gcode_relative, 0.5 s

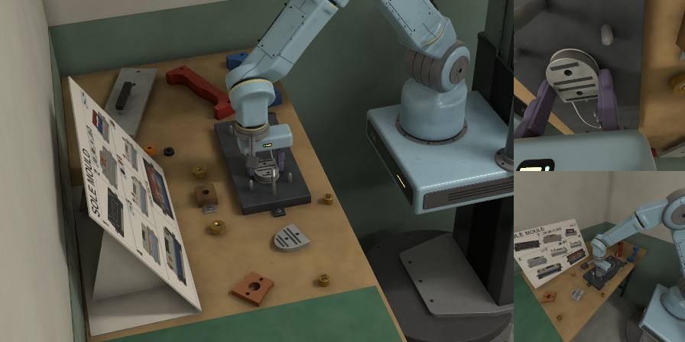R 528 174 39, 1 0 -100, 100 -2 1, 49. Base. Camera 808 1521 1106, -16 -77 -62, -97 24 -4

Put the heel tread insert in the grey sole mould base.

G91 G1 X0.1 Y0.0 Z-3.2 A0.5 B0.2 C0.0 S60.4
